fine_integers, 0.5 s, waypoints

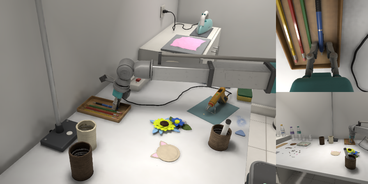R 930 273 19, 26 1 -97, -1 -100 -1, 18. Camera 476 1090 612, 34 -80 -49, -91 -40 2
93030,27317,1875,-31066,206,-4118,1765

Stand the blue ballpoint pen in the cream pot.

92992,27322,1853,-31068,209,-4133,62
